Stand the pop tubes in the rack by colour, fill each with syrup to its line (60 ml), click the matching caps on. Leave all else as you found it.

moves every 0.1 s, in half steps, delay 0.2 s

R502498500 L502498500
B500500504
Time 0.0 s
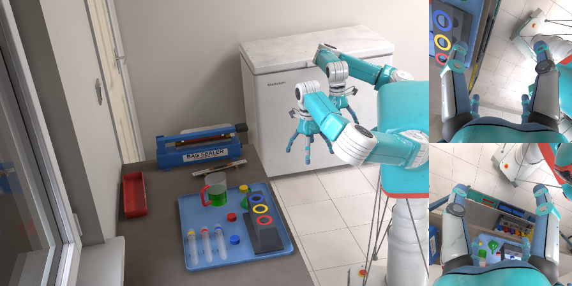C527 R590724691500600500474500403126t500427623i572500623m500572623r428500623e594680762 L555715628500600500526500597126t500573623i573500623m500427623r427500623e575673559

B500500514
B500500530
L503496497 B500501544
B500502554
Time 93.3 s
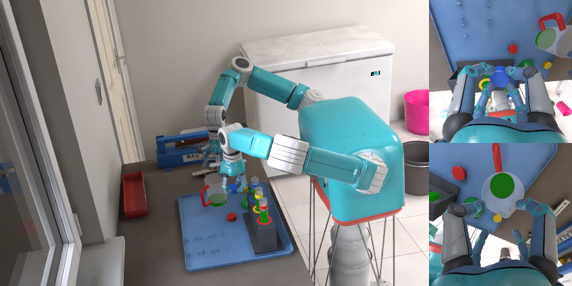C527 R475743665500600500511500599070t500458623i541500623m500541623r459500623e502675731 L490731616493598516420485559027t500519622i521500622m500479623r480500622e529666545

L561486530509500502500
L559500522504500501500
L543504514502500500500
L526502506502500500500
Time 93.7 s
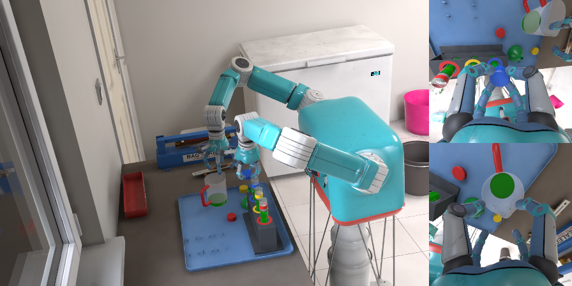C527 R475743665500600500511500599070t500458623i541500623m500541623r459500623e502675731 L501728623492597523421480558027t500519622i521500622m500479623r480500622e532663544

L513500501
L504498501
hold
hold
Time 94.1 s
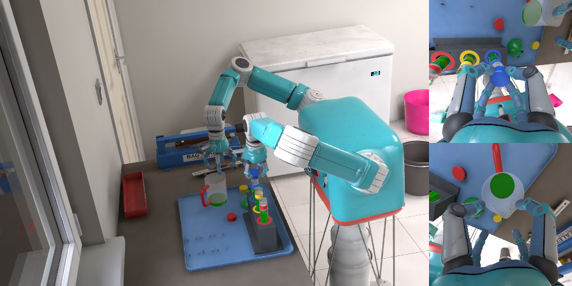C527 R475743665500600500511500599070t500458623i541500623m500541623r459500623e502675731 L506728624492597524420480557027t500519622i521500622m500479623r480500622e533662544

hold
L501506498e502498500
L503512497
L502510500
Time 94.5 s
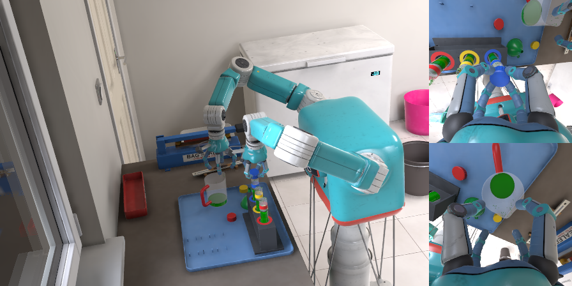C527 R475743665500600500511500599070t500458623i541500623m500541623r459500623e502675731 L506729624493597524421480557027t500519622i521500622m500479623r480500622e533662544

L501504504
L501500510492500500500
L501498512483500498500
L501500510479500497500
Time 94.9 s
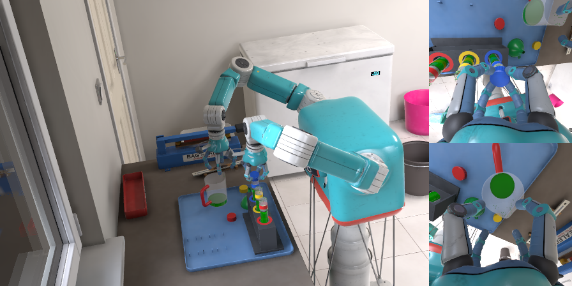C527 R475743665500600500511500599070t500458623i541500623m500541623r459500623e502675731 L506731624493597523420480557027t500519622i521500622m500479623r480500622e533662544

L501502506476500496500
L501506506474500496500
L501510506475500498500
L502514501483500498500
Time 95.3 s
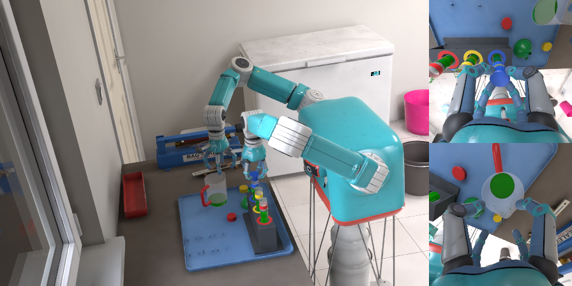C527 R475743665500600500511500599070t500458623i541500623m500541623r459500623e502675731 L506732625495600506420492560027t500519622i521500622m500479623r480500622e531660554

L502518500
L501518498
L502514500
L502518500
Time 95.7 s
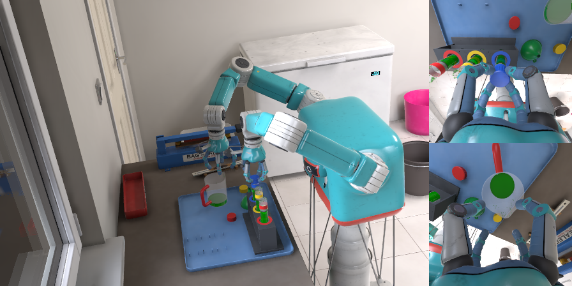C527 R475743665500600500511500599070t500458623i541500623m500541623r459500623e502675731 L506735626496600496420499560027t500519622i521500621m500479622r480500622e529660561

L502520500
hold
L501516498
L501504498
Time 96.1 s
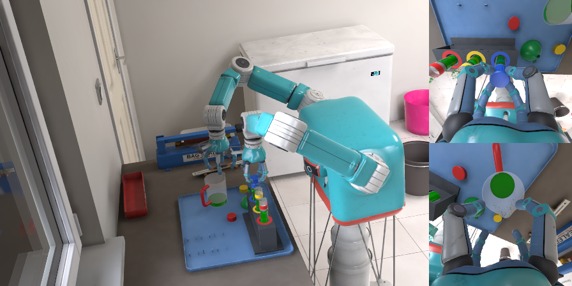C527 R475743665500600500511500599070t500458623i541500623m500541623r459500623e502675731 L506736626496600496420499560026t500519622i521500621m500479622r481500622e528660561

L501494498
L502482500
L502474501
L502480501
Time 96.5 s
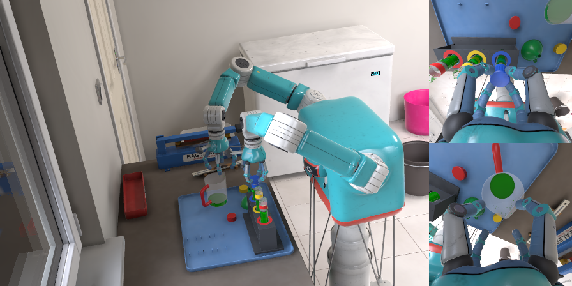C527 R475743665500600500511500599070t500458623i541500623m500541623r459500623e502675731 L506735625497600496420500560027t500519622i521500621m500479622r481500622e529660561

hold
hold
hold
hold
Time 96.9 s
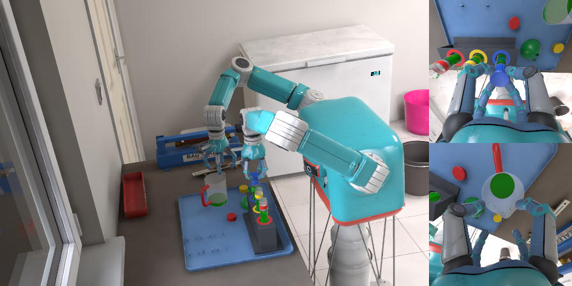C527 R475743665500600500511500599070t500458623i541500623m500541623r459500623e502675731 L506732625496600496420500560027t500519622i521500621m500479622r481500622e529659561

L502504501
L500512502t500480489i473500485m500529483r527500484
Lt500493497i490500496m500511496r510500496
Lt500501500i501500500m500499500r499500500
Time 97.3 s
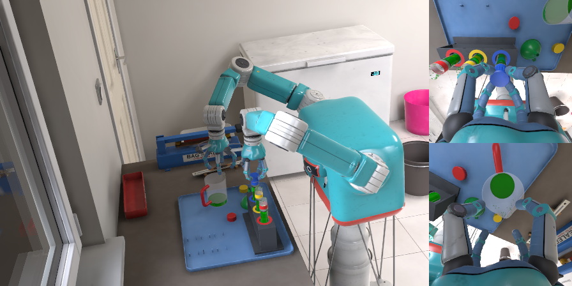C527 R475743665500600500511500599070t500458623i541500623m500541623r459500623e502675731 L506734626497600496420500560027t500520622i521500621m500479622r480500622e529660561

L502498500t500502500i502500500m500498500r498500500
Lt500503500i503500500m500497500r498500500
Lm500497500r498500500
Lt500502500i502500500
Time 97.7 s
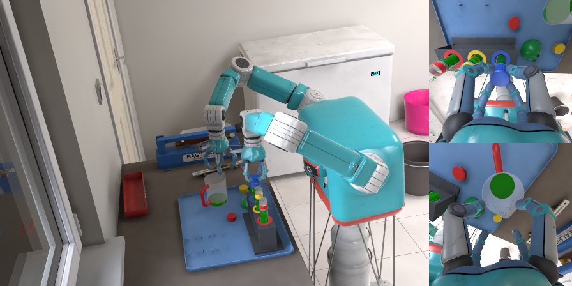C527 R475743665500600500511500599070t500458623i541500623m500541623r459500623e502675731 L506735626497600496420500560032t500522623i524500622m500477623r478500623e529660561

Lt500502500i501500500r498500500
Lt500503500i501500501m500498500r497500500
Li501500501
hold
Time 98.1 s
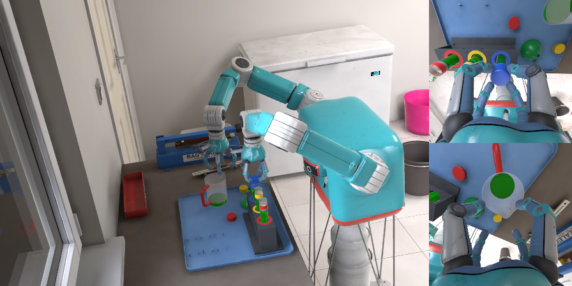C527 R475743665500600500511500599070t500458623i541500623m500541623r459500623e502675731 L506735626496600496420499560037t500525623i526500622m500474623r476500623e529660561

Lr498500500
L502496501t500503500i503500500m500497500r496500500
L500486502
L496476501e508488500
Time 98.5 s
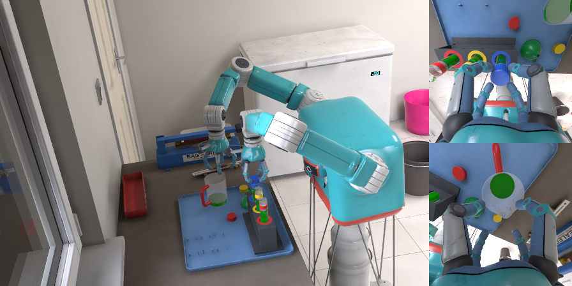C527 R475743665500600500511500599070t500458623i541500623m500541623r459500623e502675731 L506734626496600496420499560041t500527623i527500623m500473623r473500623e529660561

L482472501
L463474501502500500500
L441488503501500498500
L425504505501500498500
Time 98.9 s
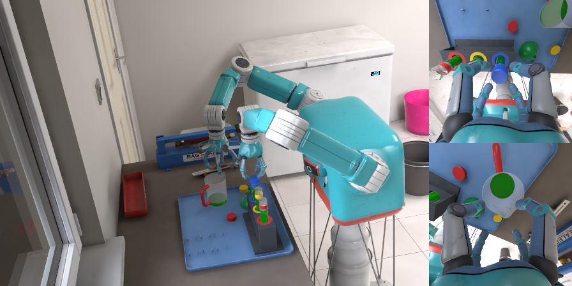C527 R475743665500600500511500599070t500458623i541500623m500541623r459500623e502675731 L503730626496600496420499560046t500530623i529500623m500470623r470500623e530658561

L428526510
L441544513502500500500
L458562515503500497500
L469574516
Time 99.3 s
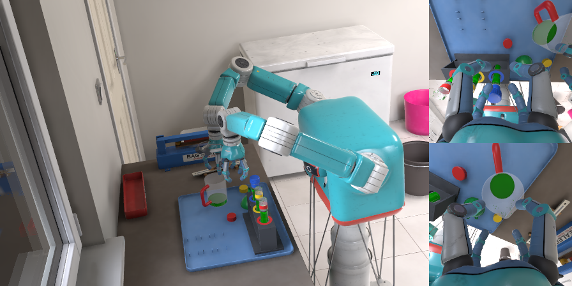C527 R475743665500600500511500599070t500458623i541500623m500541623r459500623e502675731 L486735628498600498420500560046t500530623i529500623m500470623r470500623e522667567

L483578515
L492576510
L501572506502500500500
L505566503e489528507
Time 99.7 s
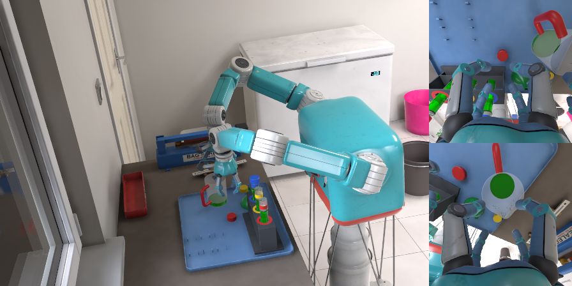C527 R475743665500600500511500599070t500458623i541500623m500541623r459500623e502675731 L482750631500600499420500561046t500530623i529500623m500470623r470500623e518675570

L506548500
L506530500
L504514499
L502502500
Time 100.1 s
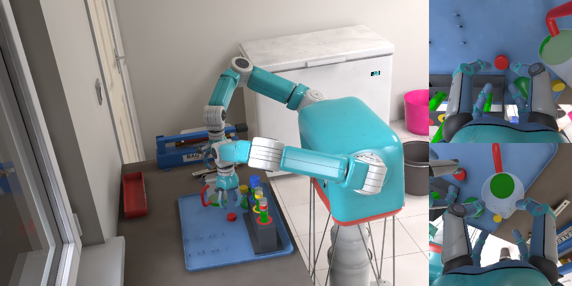C527 R475743665500600500511500599070t500458623i541500623m500541623r459500623e502675731 L482763631500600500420500561046t500530623i529500623m500470623r470500623e515682572

hold
hold
hold
hold
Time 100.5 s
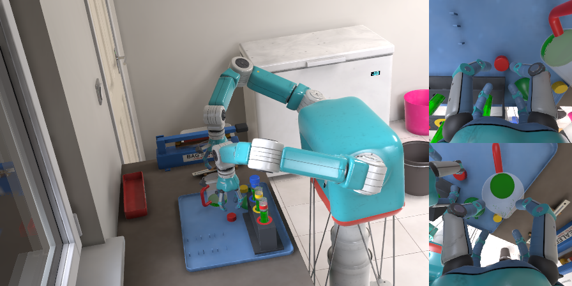C527 R475743665500600500511500599070t500458623i541500623m500541623r459500623e502675731 L482764631500600500420500561046t500530623i529500623m500470623r470500623e515683572

hold
hold
L500496500
hold
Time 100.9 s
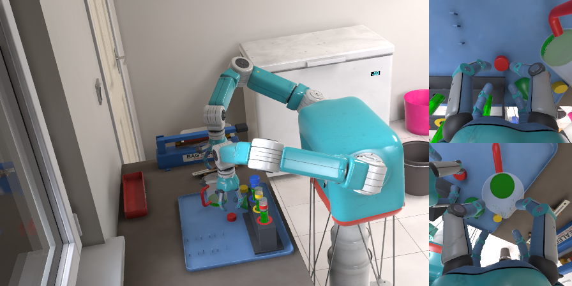C527 R475743665500600500511500599070t500458623i541500623m500541623r459500623e502675731 L482764631500600500420500561046t500530623i529500623m500470623r470500623e515683572

hold
hold
L500512500
L499530502
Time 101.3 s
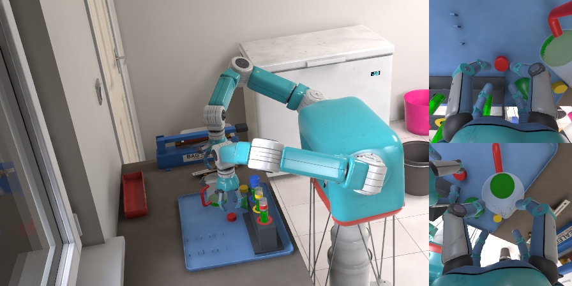C527 R475743665500600500511500599070t500458623i541500623m500541623r459500623e502675731 L482764631500600500420500561046t500530623i529500623m500470623r470500623e515683572

L499542502
L499546502
L500538502
L502524500t500496500i496500500m500504500r503500500
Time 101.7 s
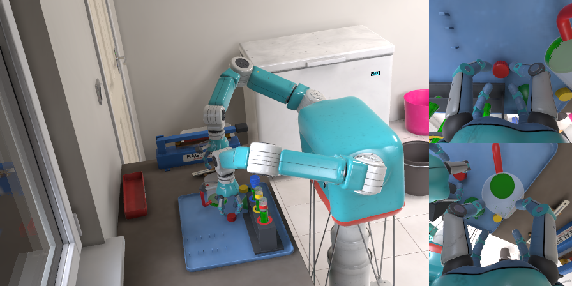C527 R475743665500600500511500599070t500458623i541500623m500541623r459500623e502675731 L482773632500600500420500561046t500530623i529500623m500470623r470500623e513688574

L502510500t500490500i490500500m500505500r510500500
L502504500t500495500i495500500m500505500
Lt500495500i495500500m500505500r504500500
Lt500497500i496500500m500505500r504500500
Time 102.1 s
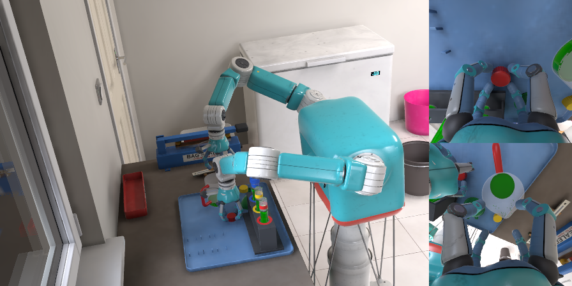C527 R475743665500600500511500599070t500458623i541500623m500541623r459500623e502675731 L482777632500600500420500561037t500524623i524500623m500474623r475500623e512690574

Lt500499500i499500500m500503500r501500500
Lt500494497i491500496m500509496r510500496
Rt500504500i496500500m500496500r504500500 L502496501t500487493i480500490m500520490r520500490
R502496501502496500500t500505500i495500500m500495500r505500500 L502490501t500478487i469500480m500531480r531500480
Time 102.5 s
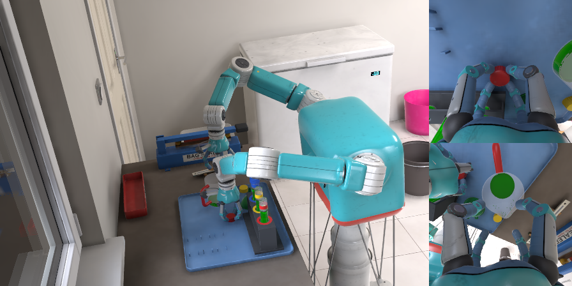C527 R475743665500600500511500599070t500458623i541500623m500541623r459500623e502675731 L482777631500600500420500561032t500522623i523500624m500476624r478500623e512691574

R503494505502490500500t500505500i495500500m500495500r505500500 L502478500t500476484i465500475m500535475r535500475
R507490511502482501500t500505500i495500500m500495500r505500500 L501460489502500500500t500476485i464500475m500535476r534500476
R512490516502474501500t500503499i496500499r504500499 L505446478504500501500m500534477r533500477
R525492518502470500500t500512497i483500495m500483495r517500495 L505432462506500500500t500477486
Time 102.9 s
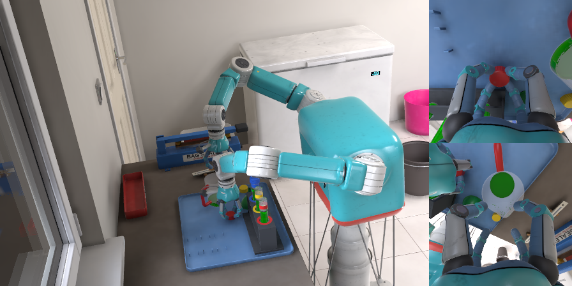C527 R475743666500600501503499600059t500464623i537500623m500537623r464500623e502675732 L482773631500600500420500561027t500519621i522500622m500478622r481500621e513688572

R539496523504468499500t500503499i495500499m500495499r505500499 L506420451506500500500
R554502528504468501500t500510498i485500496m500485496r514500496 L507416445509500502500
R564506531504468501500t500496502i507500503m500507503r493500503 L510416442509500502500
R561514528504472499500i507500502m500507502 L514418443511500501500
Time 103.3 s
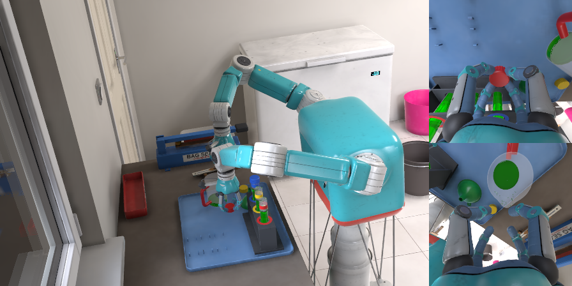C527 R481742670500600503482497598043t500471621i527500621m500527621r473500621e504675735 L482759623499600505420496560027t500519621i522500622m500478622r481500621e516681563

R551526524502478500500 L520422441511500501500e544464429
R533544516501486498500 L530426439511500501500e552466427
R518558508500492498500t500499500 L538430439513500501500e559474421
R508566500500496500500 L545438439513500501500
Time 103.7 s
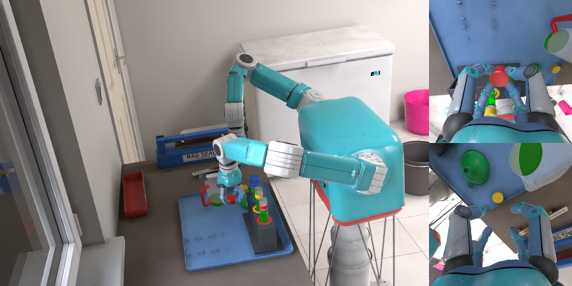C527 R493747676499600505463495593051t500468623i532500623m500532623r468500623e506675742 L485742610498599513420490560027t500519621i522500622m500478622r481500621e525672546

R502564500e483524488 L551446442513500501500
R500548502 L560462450510500499500
R502530501 L566476459508502500500
R502514500 L563492472506500500500i464500474m501534478
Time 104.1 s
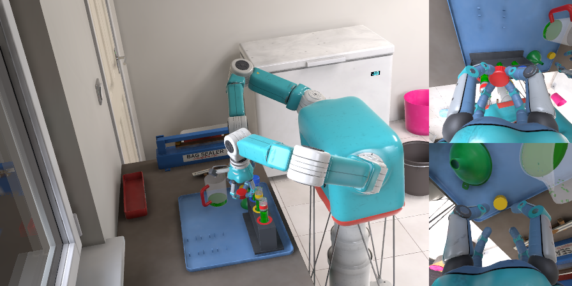C527 R495763677499600505461495592052t500467623i533500623m500533623r467500624e503682741 L497729596497597524420483558027t500519621i522500622m500478622r481500621e543668525

L558502483504500501500m501534478
L542504494m502534478
L525502500m502534478
L513502501m502534478
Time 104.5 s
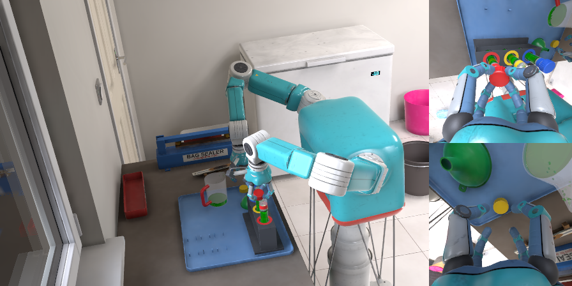C527 R495765677499600505461495592052t500467623i533500623m500533623r467500624e502683740 L509728591496596527421480558027t500519621i521500622m500478622r481500621e551669518

Lm502534478
Lm502534478
Lm502534478
Lm502534478
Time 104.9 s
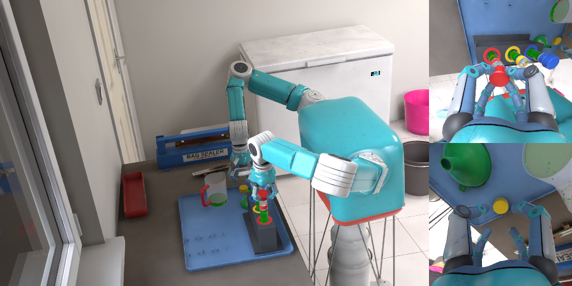C527 R495765677499600505461495592052t500467623i533500623m500533623r467500624e502683740 L511729591496596527421481558027t500519621i521500622m500478622r481500621e553669516

Lm502534478
Lm502534478
Lm502534478r532500478
Lm502534478
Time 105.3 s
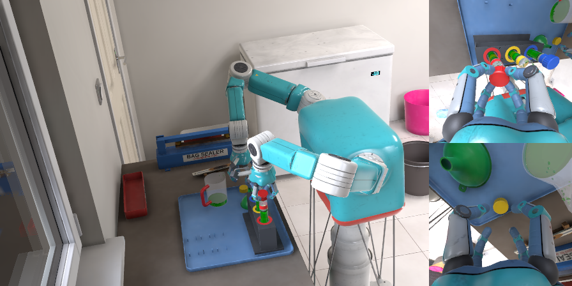C527 R495765677499600505461495592052t500467623i533500623m500533623r467500624e502683740 L511729591496596527421481558027t500519621i521500622m500478622r481500621e553669516

L500504500m503534478
L500510500m503534478
L500508502t501478487m503534478
L501502504m503534478
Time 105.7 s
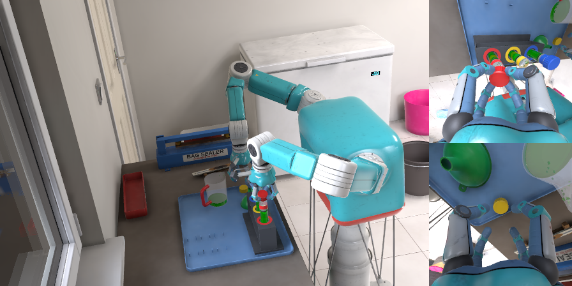C527 R495765677499600505461495592052t500467623i533500623m500533623r467500624e502683740 L511730591496596527421481558027t500519621i521500622m500478622r481500621e552669516

L502500508494500500500m503534478
L501500510485500498500i464500474m503534478
L499498511479500497500i464500473m503534478e475472539
L500500508475500498500m503534478
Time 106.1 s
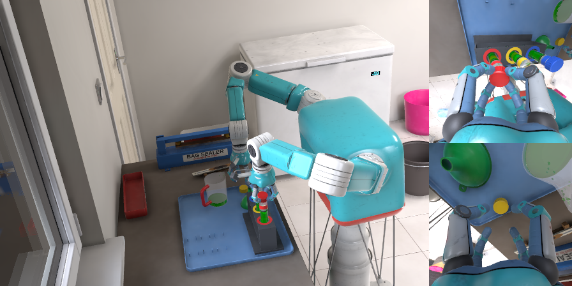C527 R495765676499600505461495592052t500467623i533500623m500533623r467500624e502683740 L511731592497597524421483559027t500519621i521500622m500478622r481500621e551669518

L501506506472500497500t501478487m503534478
L501512504474500496500t501478487m503534478
L500516502485500498500t501478487m503534478
L502516501t501478487m503534478
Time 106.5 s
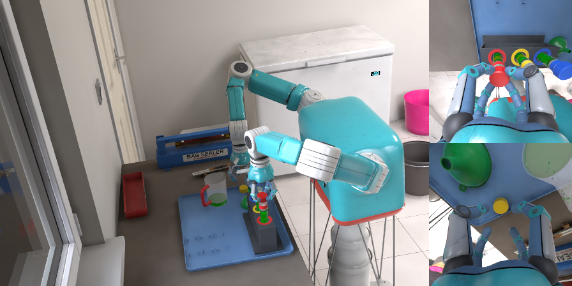C527 R495765677499600505461495592052t500467623i533500623m500533623r467500624e502683740 L510733593500600504420497561027t500519621i521500622m500478622r481500621e545664527

L504516499t501478487m503534478
L502516500t501478487i464500474m503534478
L500518500t501478487m503534478
R500498500 L501520498t500477486i465500476m500534477r533500477
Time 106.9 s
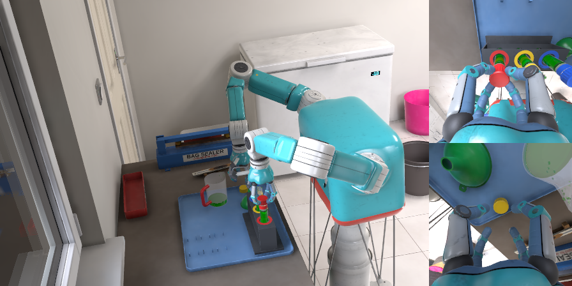C527 R495764677499600505461495592052t500467623i533500623m500533623r467500624e502683740 L510735593500600500420500561027t500519621i521500622m500478622r481500621e542664530

hold
L502516500
L501506498
L501494498
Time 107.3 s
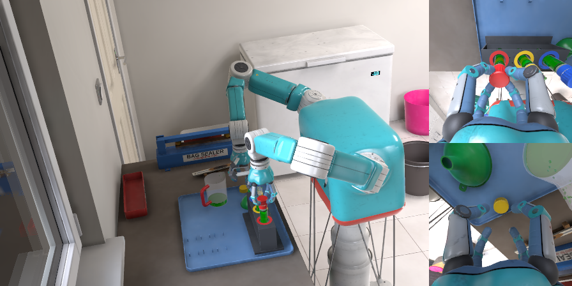C527 R495765677499600505461495592052t500467623i533500623m500533623r467500624e502683740 L510736594499600500420499561027t500519621i521500622m500479621r481500621e541664530

L502482500
L502474501
L502480501
hold
